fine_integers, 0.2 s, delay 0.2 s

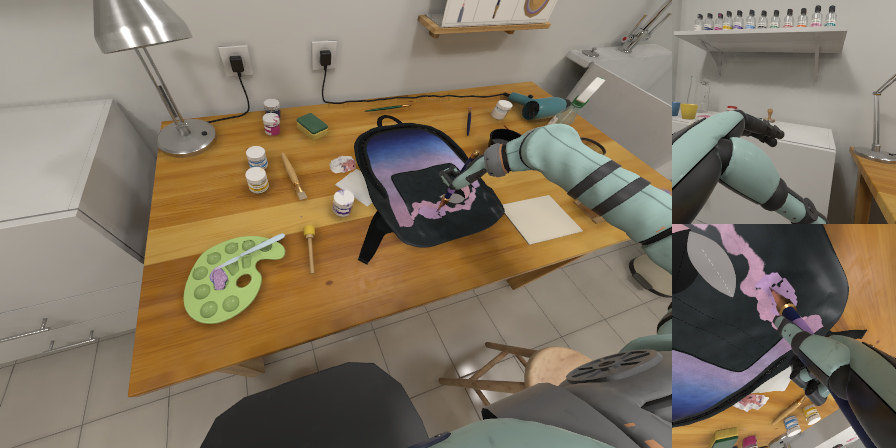R 531 -414 119, 91 25 -33, -41 52 -75, 0, tips 60 77 68, 19 40 51, 4 38 45. L 341 449 119, 74 -52 -43, -67 -62 -41, 81, tips 13 10 103, 18 -89 104, 3 -89 105. Base. Head -17 44. Camera 182 -24 522, 52 -21 -83, -29 -96 6
53117,-41394,11931,-10764,15985,-4361,0,5974,7656,6765,1875,4017,5140,392,3773,4499,34121,44913,11913,22238,-13380,16314,8060,1268,1026,10333,1783,-8897,10428,340,-8946,10526,0,0,0,-2966,7685

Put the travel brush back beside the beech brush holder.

52032,-41354,11875,-10741,15947,-4366,0,5443,8004,6712,1975,4118,4741,392,4074,4399,34131,44896,11921,22227,-13361,16323,8060,1267,1024,10334,1784,-8896,10429,340,-8944,10527,-3,8,0,-2992,7685
